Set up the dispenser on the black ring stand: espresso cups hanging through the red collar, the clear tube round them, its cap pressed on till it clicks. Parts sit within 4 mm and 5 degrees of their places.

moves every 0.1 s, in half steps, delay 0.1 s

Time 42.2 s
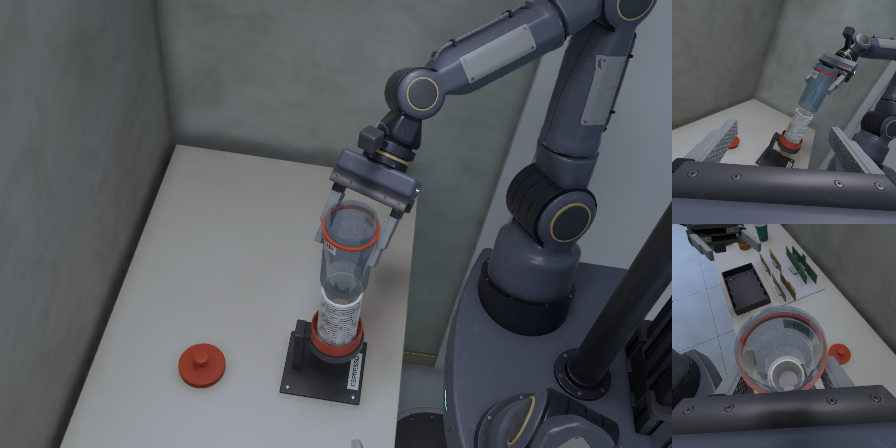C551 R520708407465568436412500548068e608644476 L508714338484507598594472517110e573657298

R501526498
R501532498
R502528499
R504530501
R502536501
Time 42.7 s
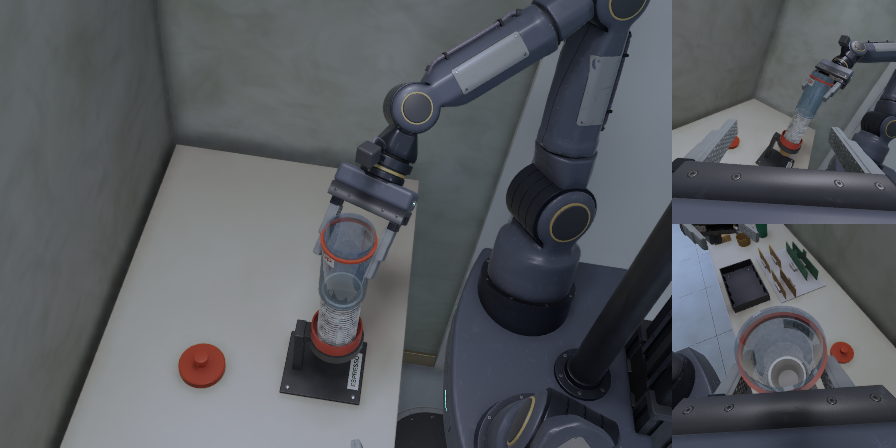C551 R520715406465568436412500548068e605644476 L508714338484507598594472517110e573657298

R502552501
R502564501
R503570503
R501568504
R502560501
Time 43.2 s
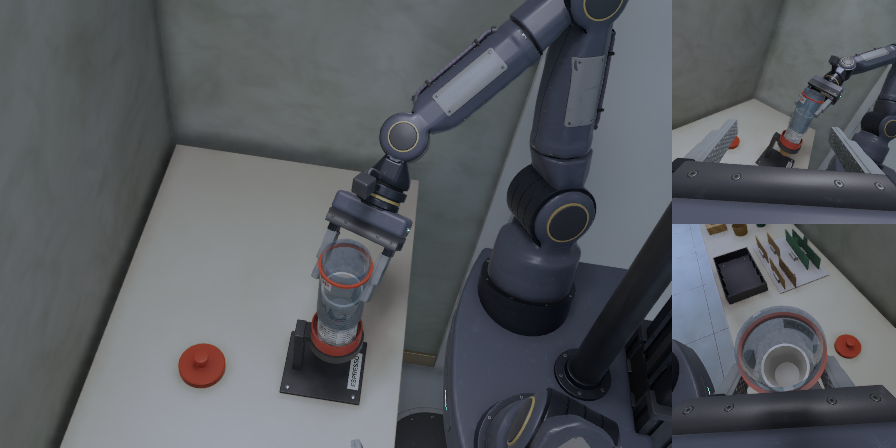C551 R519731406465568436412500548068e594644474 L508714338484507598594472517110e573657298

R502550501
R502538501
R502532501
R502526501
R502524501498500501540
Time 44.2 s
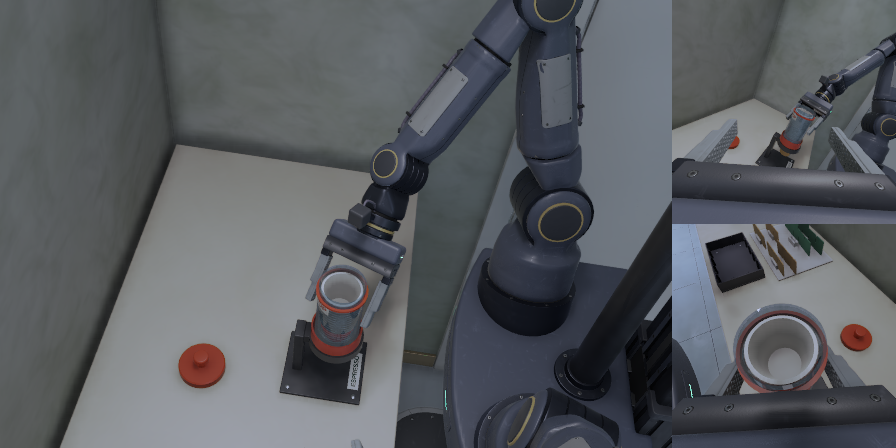C551 R519744406465568435412500548097e583647476 L508714338484507598594472517110e573657298

hold
hold
hold
hold
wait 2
R507504517
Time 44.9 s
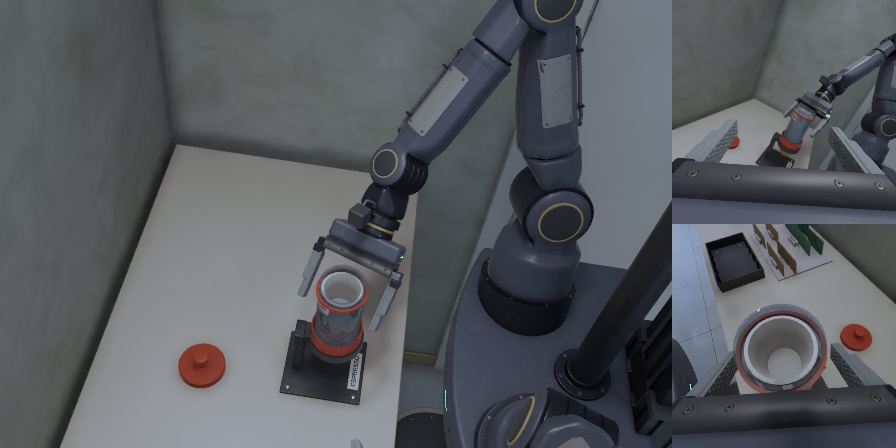C551 R520744406465568435412500548110e583647475 L508714338484507598594472517110e573657298

R511512536498502501500
R510520562498504501500
R505526580
R488534593500504500500
R468540591498506501500e468516520
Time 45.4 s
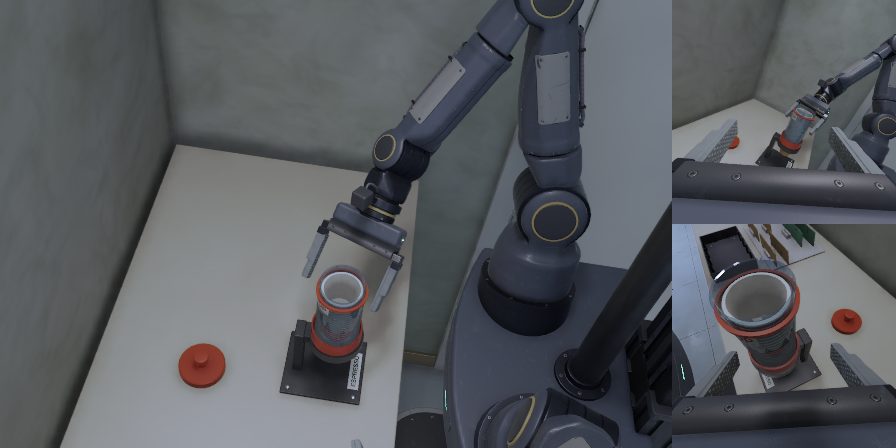C551 R520750423463567436413500550110e584648480 L508714338484507598594472517110e573657298

R447544574499506502500
R427548555501508502460
R412548526500508500460
R406546501498508501460
R406542478499508502461
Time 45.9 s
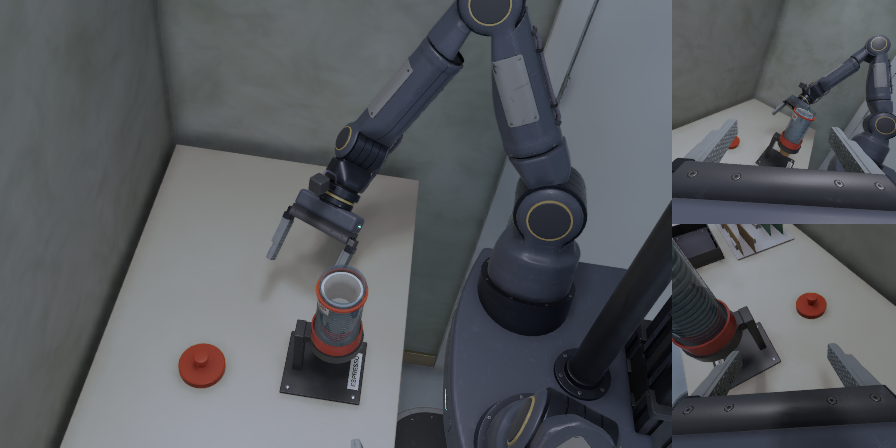C551 R500763434459566437417501555088e565658485 L508714338484507598594472517110e573657298

R408540463499508502500
R414538448499508502500
R420536440
R429532436501506502500
R438528439
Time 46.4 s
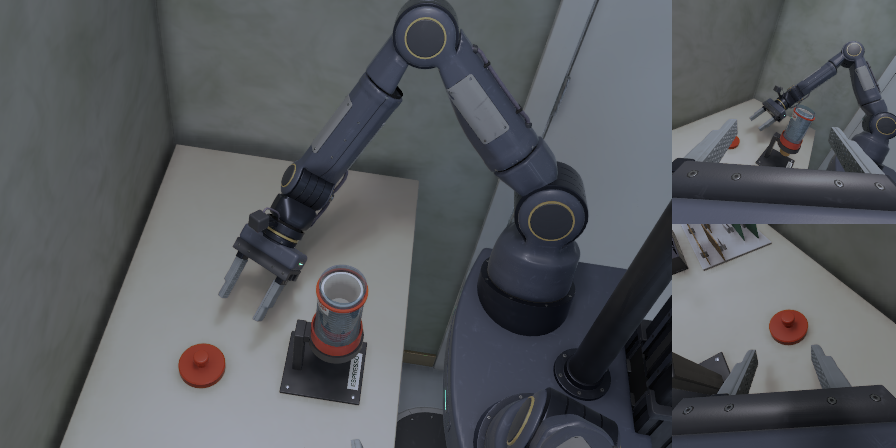C551 R477773421455565439420500560064e545673480 L508714338484507598594472517110e573657298

R457520452499504502500
R471512467
R487504483
hold
R502498499
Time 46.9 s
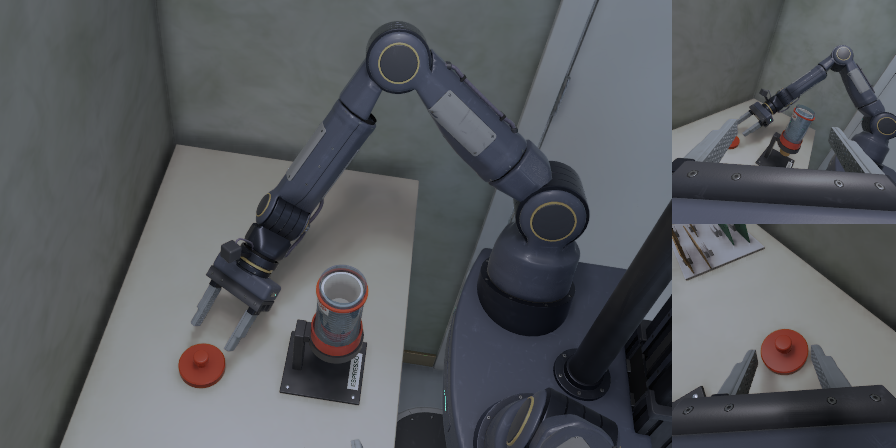C551 R470777413453564440421500561064e538678477 L508714338484507598594472517110e573657298

hold
R502500499
R496508493
R491518484
R487528477499500498500
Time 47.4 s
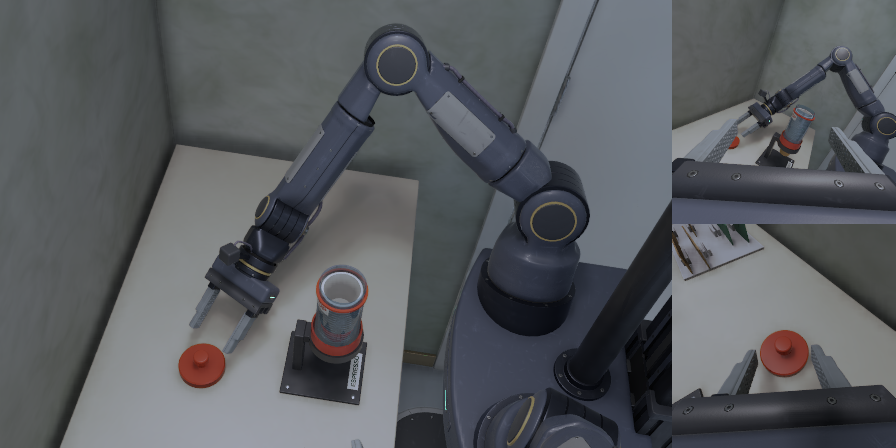C551 R469779411453564439421500561064e537681476 L508714338484507598594472517110e573657298

R482532476
R485530477
R489522483500500500460
R493512492501500502460
R499506496501500502460
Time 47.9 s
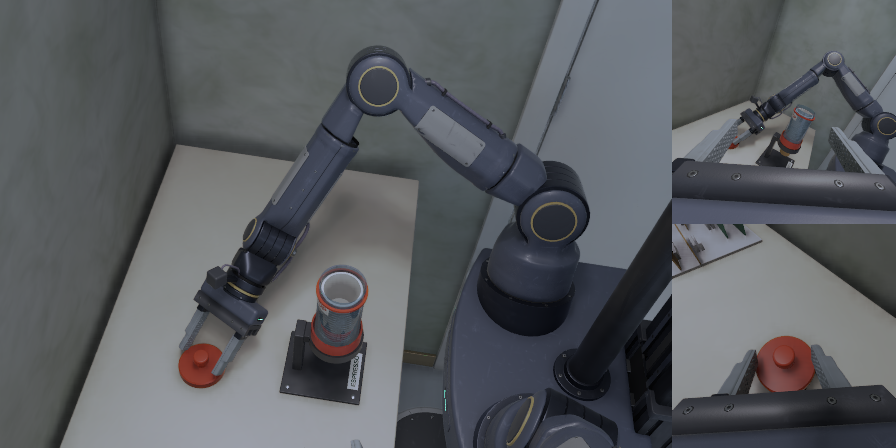C551 R465786406454565439421500561064e531688473 L508714338484507598594472517110e573657298

R500502500
hold
R502498501500500500460
R502498501500500500466
hold
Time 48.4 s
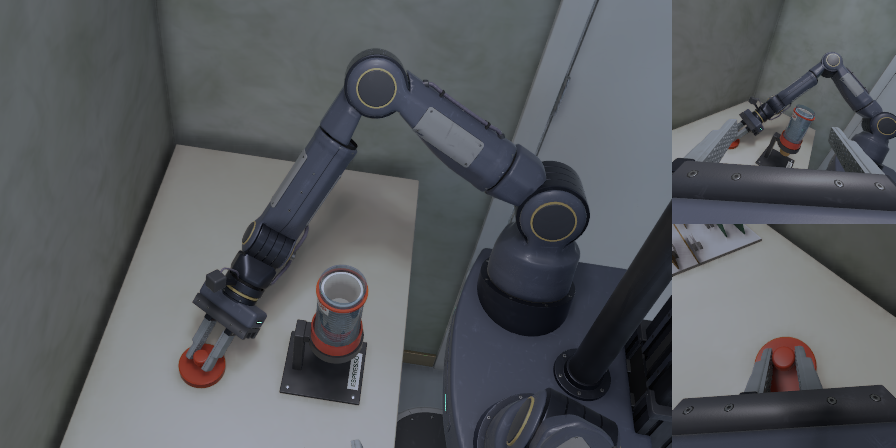C551 R465786406454565440421500561025e531689474 L508714338484507598594472517110e573657298

hold
hold
hold
hold
R502480501
R504458501
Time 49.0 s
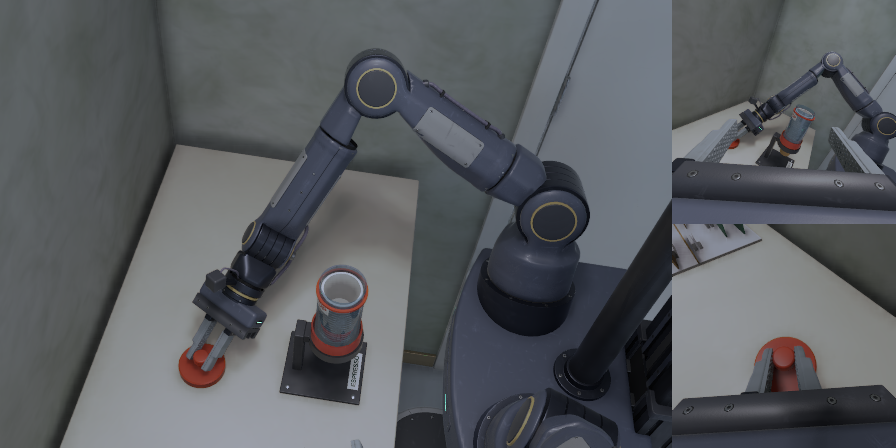C551 R465785406454565440421500561024e532687473 L508714338484507598594472517110e573657298

R511430501500498500500
R517412501500496500500
R521396500500496500500
R527392500500496500500
R534392502500494500500
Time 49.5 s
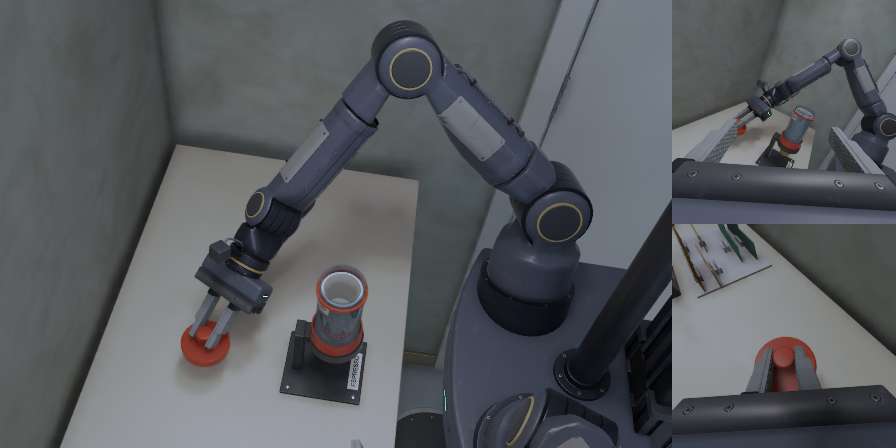C551 R469763406455565438419500559024e543667465 L508714338484507598594472517110e573657298

R540392503500494500500
R546398501500494500500
R552398501500494500500
R559400501500492500500
R565404502500492500500
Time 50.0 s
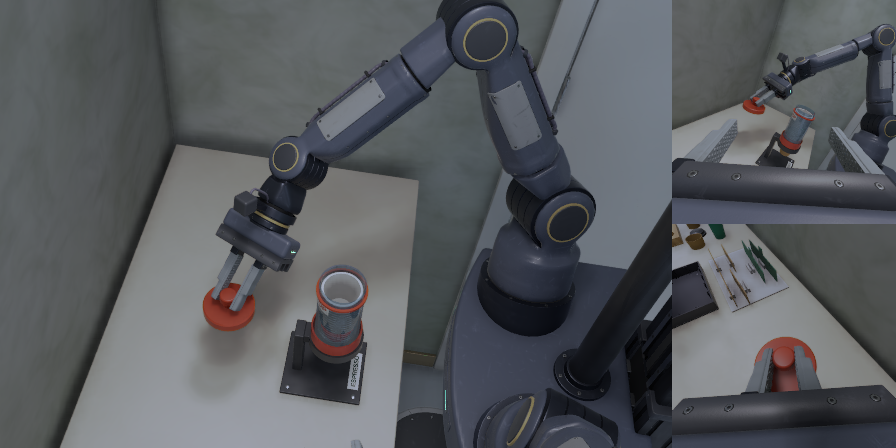C551 R481735406458565436416499554024e566650462 L508714338484507598594472517110e573657298

R574416503499494498500
R582422503498494501500
R593438504498494501500
R601454503500494500500
R601476503
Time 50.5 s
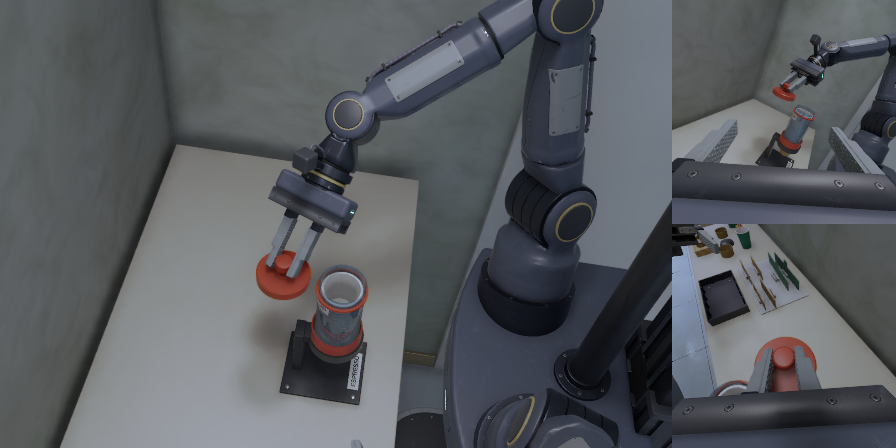C551 R504717407462564434413500550024e592643469 L508714338484507598594472517110e573657298

R594494501500496500500
R575504501500496500500
R552508501
R525506501
hold
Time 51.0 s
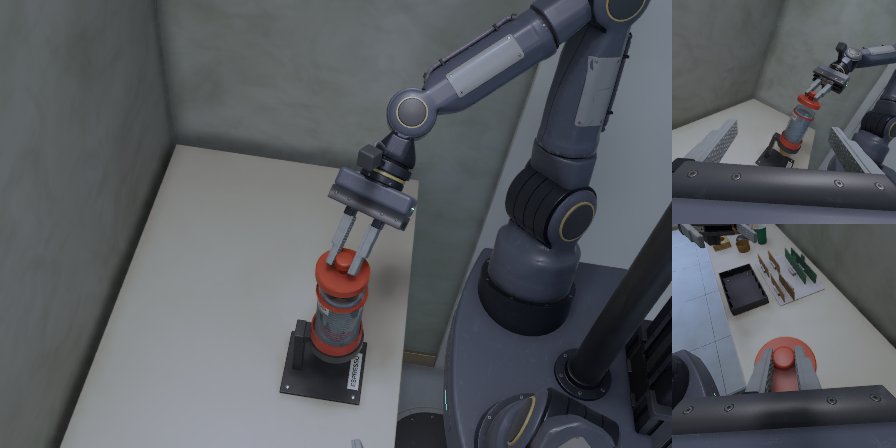C551 R520717407463564433412500548024e605644475 L508714338484507598594472517110e573658298

hold
R502498501
hold
R502506501
R500520500
R500528500
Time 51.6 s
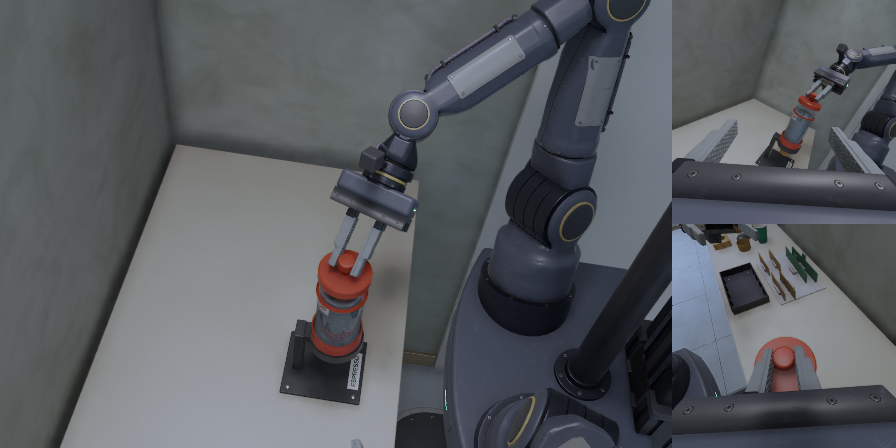C551 R520719407463564433412500548024e604644475 L508714338484507598594472517110e573657298

R502526501
R502522501
R502522501
R502520501
R502518499
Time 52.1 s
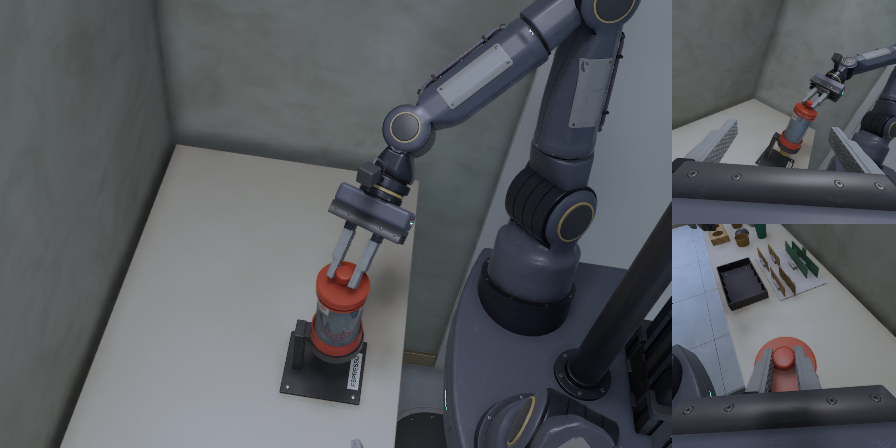C551 R520725407463564433412500548024e600643473 L508714338484507598594472517110e573657298

R502524499
R502532499503500497500
R501534498
hold
R502524499
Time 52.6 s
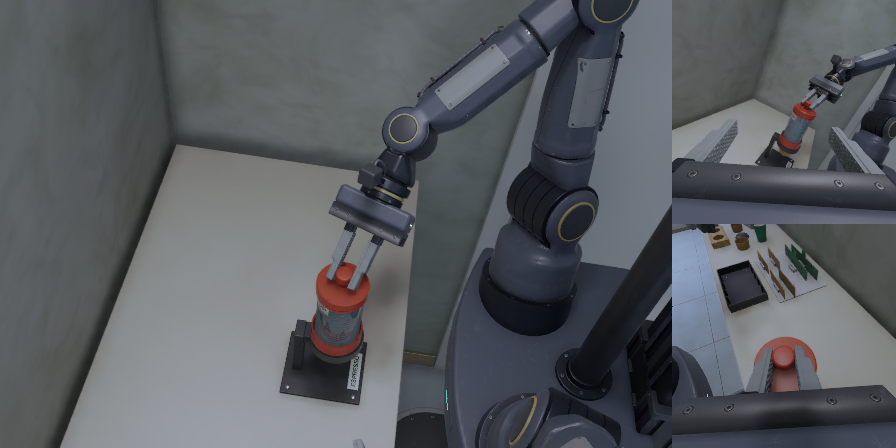C551 R520726407462562432412499548024e599643473 L509714338484507598594472517110e573657298

R502510501
R502498501
R502488501
R502484501
hold
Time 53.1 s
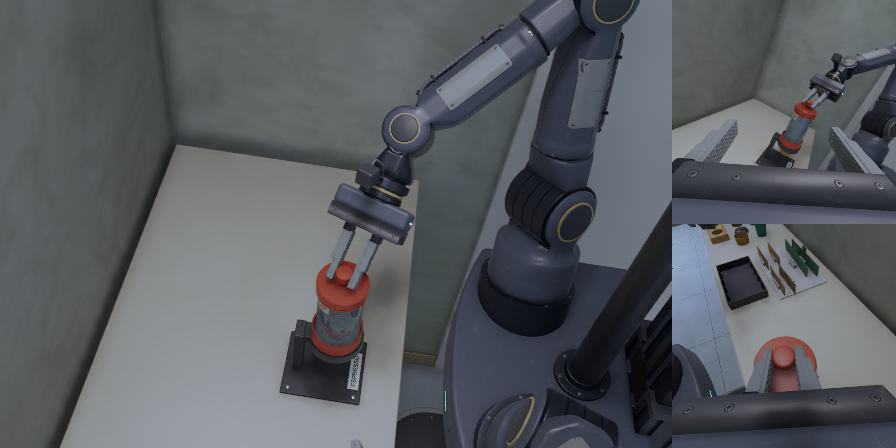C551 R520724407464565434412500548024e601643473 L508714338484507598594472517110e573658298

hold
hold
R502508501
R502516501498500501526
R502514501
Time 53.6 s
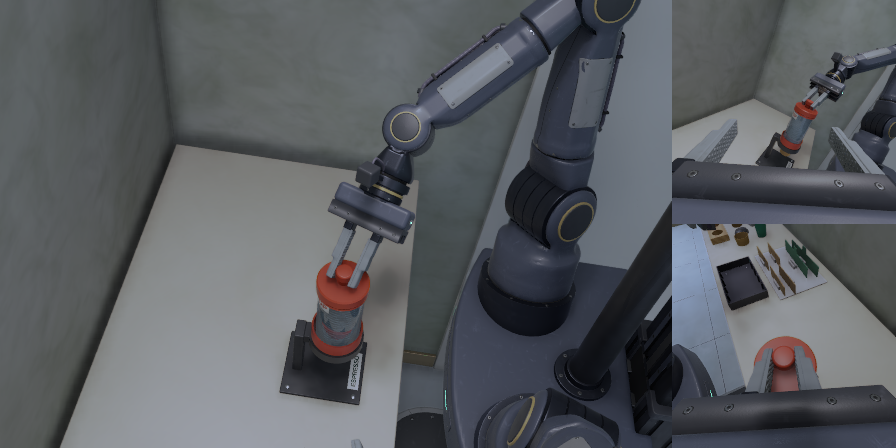C551 R520726407464565433412500548024e600643473 L508714338484507598594472517110e573657298

hold
hold
hold
hold
R505502503502500499540
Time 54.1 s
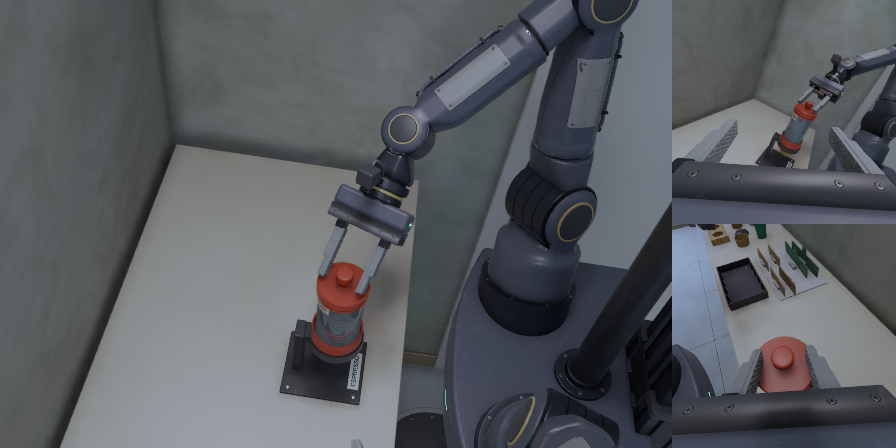C551 R520726407463564433412500548050e600643473 L508714338484507598594472517110e573657298

R507492508502500499540
R511478516502500499540
R516458526500500500532
R524446539
R530442554
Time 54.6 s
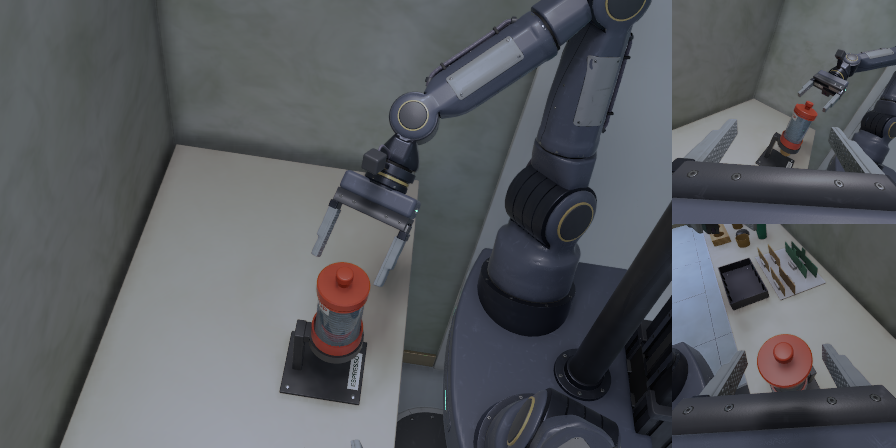C551 R523718412463565433412500548098e609645477 L508714338484507598594472517110e573657298

R535444563
R535452561
R530458554
R525468541
R517478528
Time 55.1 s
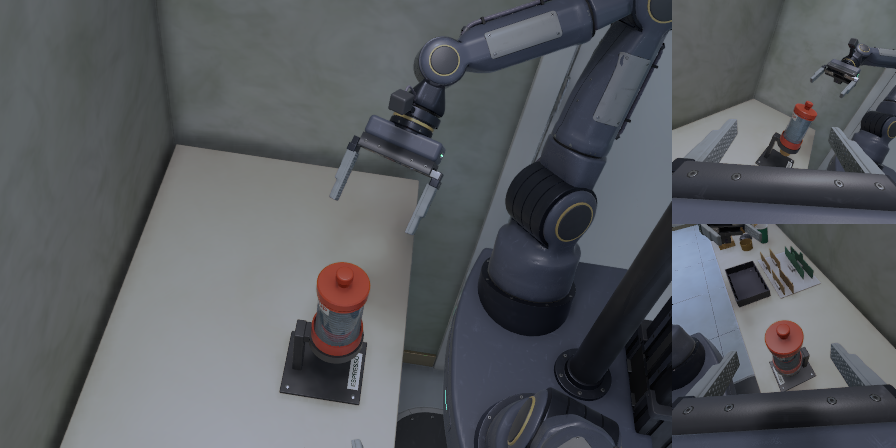C551 R530706426463565433412500548110e626650482 L508714338484507598594472517110e573658298

R508490514
hold
hold
hold
R502498499
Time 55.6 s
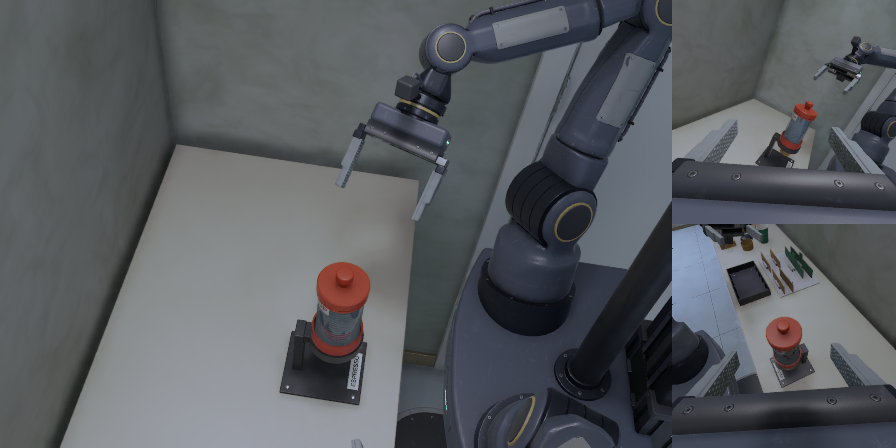C551 R531705428463565433412500548110e628651483 L508714338484507598594472517110e573657298

hold
hold
R502500501
hold
hold
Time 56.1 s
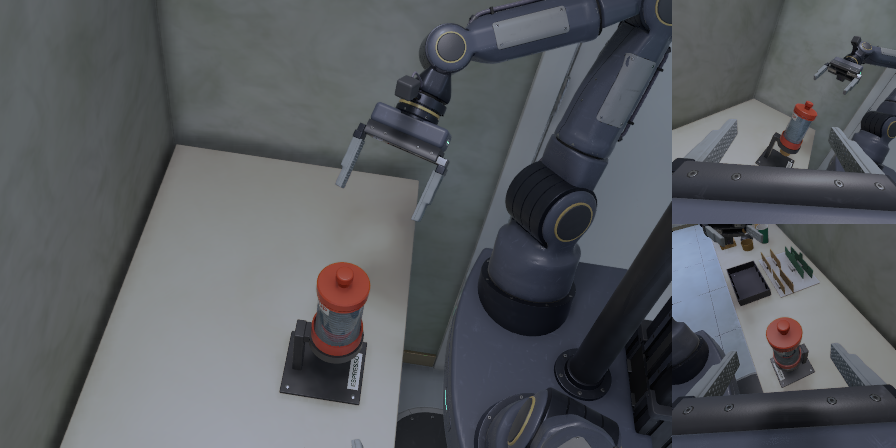C551 R531705428463565433412500548110e628651483 L508714338484507598594472517110e573657298

done
